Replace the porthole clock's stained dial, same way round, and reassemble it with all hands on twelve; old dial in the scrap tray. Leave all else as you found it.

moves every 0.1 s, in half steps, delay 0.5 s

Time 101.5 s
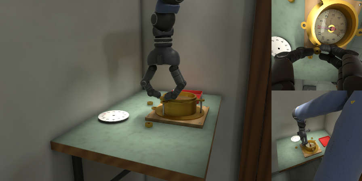C513 R521550423500600500599500488015t500480658i515517660m485518660e619410405

R501492494500398500500
R501492494500400500500e478474463
R499492494500408500500e480476465
R499488494500442500500e494490487
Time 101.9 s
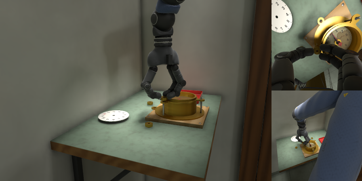C513 R521550423500600500586500551014t500481658i515518660m485518661e615404399

R499486496e509504507
R499484496e516510516
R499484496e514510516
Rt500505497i500493496m500494496
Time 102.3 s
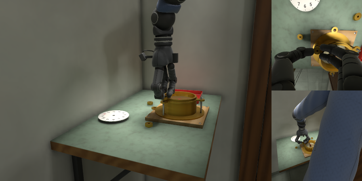C513 R521549422500600500531500595014t500481658i515518660m485518661e611398391

hold
hold
Ri500494497
hold
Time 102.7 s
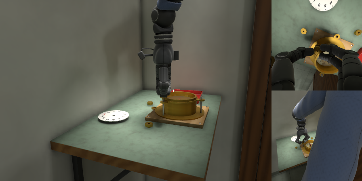C513 R521547422500600500514500599014t500481659i515518660m485518661e614399392

hold
R482490480500524500500e508524533
R465486461502550500500e503534541
R456494452502570500500e486534534
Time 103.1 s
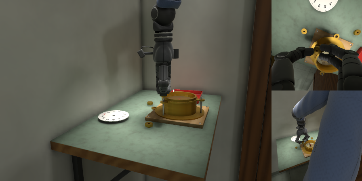C513 R521546422500600500514500599014t500480659i515517660m485517660e614399392

R452504450500584500500t500508496i500493497m500494497e470532526
R454512452500592500500t500509495i500492496m500493496
R459520455500596500500
R465526461500594500500
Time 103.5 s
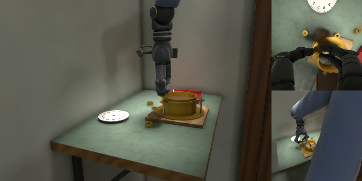C513 R517545418500600500531500595014t500480659i515517660m485517660e615402397

R466530463500596500500
R466534463500596500500e465550534
R466536463500596502500e464552532
R466538463500596502500e462554531
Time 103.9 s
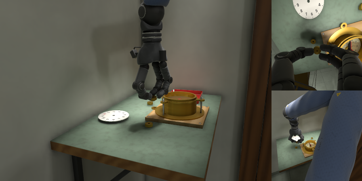C513 R508547409500600500581500558014t500480659i515517660m485517660e609409402

R468542464500594500500
R467544461500590500500
R470544468502574500500
R477536475502554500500
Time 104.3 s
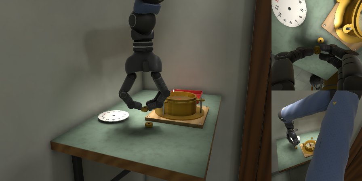C513 R501555401500600500600500492014t500480659i515517660m485517660e602420409

R486524484500530500500
R495514491
R498506498t500508495i500493497m500494497
R500502498t500506496i500495497m500495498
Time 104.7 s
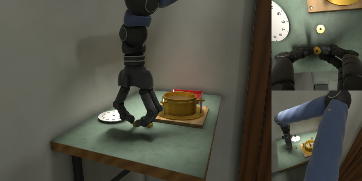C513 R495564395500600500576500435014t500480659i515517660m485517660e593431415

hold
Ri500494497
Rt500508496i500493497m500494497
Rm500493497
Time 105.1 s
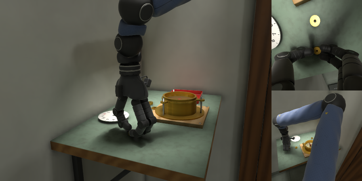C513 R493568393500600500566500425014t500480659i515517660m485517660e590435417

Rt500507496m500494497
Rt500503499i500497499m500498499
Rt500499500i500501500m500501500
Rt500498500i500502500m500502500
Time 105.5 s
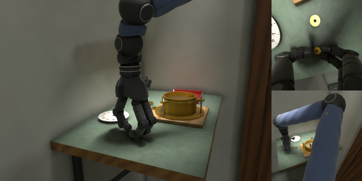C513 R493568393500600500567500425015t500480658i515518660m485517660e591435417

Rt500496500i500504500m500504500
R498494498t500496500i500504500m500504500
R498488498m500503500
R498480498m500502500
R500476498
R500482498
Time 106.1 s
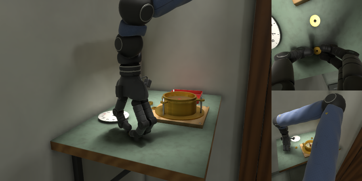C513 R493569393500600500567500425017t500479658i515519660m485518660e591435417

hold
hold
R498470498500498500500t500497500i500503500m500503500e505480489
R500440498500492500500t500489501i500512500m500512500e517460478
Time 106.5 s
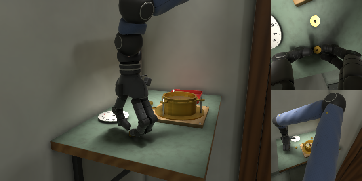C513 R493565393500600500567500425024t500476658i515522660m485522660e592434416

R502406500502480500500t500486507i500520512m500519512
R509396505500466500500t500481516i500520516m500519516
R534408531500456500500t500475516i500524514m500524514
R563438558500450498500t500472510i500524507m500525507e578452488
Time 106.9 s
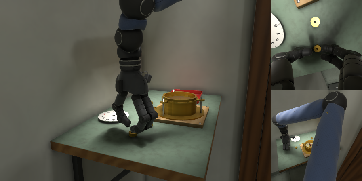C513 R493564393500600500567500426024t500476658i515522660m485522660e592432415

R583468577500446498500t500472504i500528503m500525503e589464497
R588488582500444500500t500471500i500529501m500527501e588478505
R592498582500444498500t500477499i500524500m500523500e586486507
R590498582500446498500m500516499e580488502
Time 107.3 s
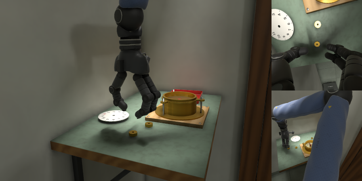C513 R495545394500600500579500439065t500457670i515544673m485544674e601419409

R589498580500450498500e576490502
R585498577500454500500e570492501
R572504566500466498500
R554508549502476498500
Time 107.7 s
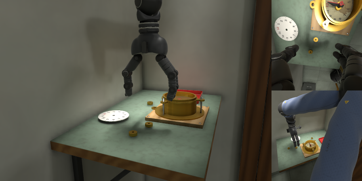C513 R512540411499600500597501474136t500420677i515579679m485577679e620413409

R532510530502486498500
R516510514
R506508503
hold
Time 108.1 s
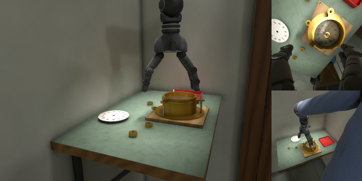C513 R531540427499600499600501509152t500410677i515589678m485588678e636411409

hold
hold
hold
hold
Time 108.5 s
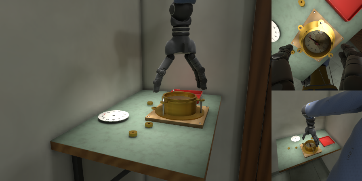C513 R538542434500600500598500518152t500410677i515589678m485588678e639412409

hold
R496514499
R494532499
R494544499
R496544498
R498534498e494520515
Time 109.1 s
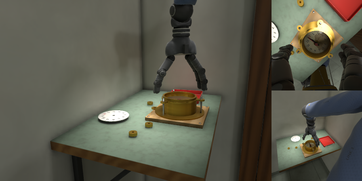C513 R538543434500600500598500517152t500410677i515589678m485588678e639412409

R500526498e497514512
R501516496e499512510
R501512496e499510508
hold
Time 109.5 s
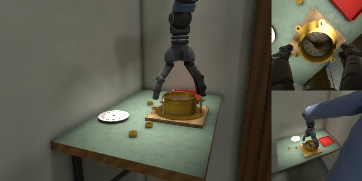C513 R537551434500600500598500517152t500410677i515589678m485588678e636417413

hold
Rt500505500i500496500m500495500
R498498498t500506500i500495500
Ri500496500m500495500
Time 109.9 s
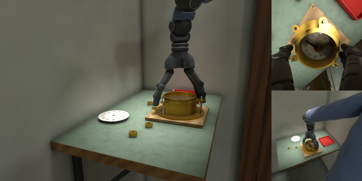C513 R537556434500600500598500517152t500410677i515589678m485588678e636419415

Rt500503500i500496500m500495500
Rt500503500i500496500m500495500
Ri500496500m500495500
Rt500503500i500496500m500495500
Rt500503500i500496500m500495500
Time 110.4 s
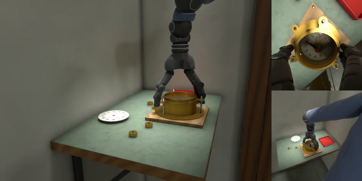C513 R537556434500600500598500517143t500417677i515583678m485581678e635419415

Rt500503500i500496500m500495500
Rt500503500i500496500m500495500
Rt500503500i500496500m500495500
Rt500503500i500496500m500500499
Rt500504500i500496500m500501500
Rt500504500i500496500
Rt500502500i500499500m500496501
Rt500510501i500492501m500489501
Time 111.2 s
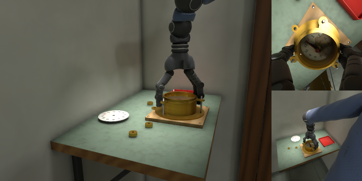C513 R537556434500600500598500517127t500423677i515574679m485572678e635419415

Rt500518502i500485501m500483501
Rt500521502i500483502m500482501
Rt500522501i500482501m500481501
hold
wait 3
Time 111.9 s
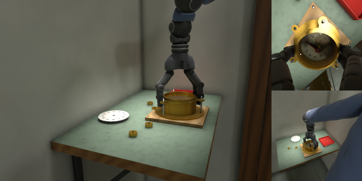C513 R537556434500600500598500518119t500428677i515570678m485569678e635419415

hold
R498496498
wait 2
R498492498
R498488498
R498484498
R500482498
R500478498
R498470498
R498452498
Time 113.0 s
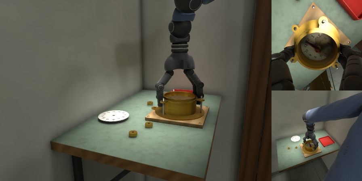C513 R537555434500600500598500517119t500429676i515570678m485570678e635418414

R497436494
R488426470e506466470
R477430443e496464467
R466456415500500500500e481474475
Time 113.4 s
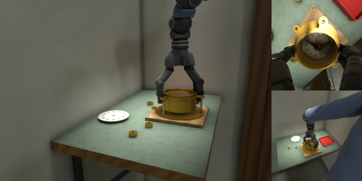C513 R537551434500600500598500517119t500429676i515570678m485570678e637417413

R457482394e468486486
R454496387e459492491
R452498387e455494490
R452498385e451496490
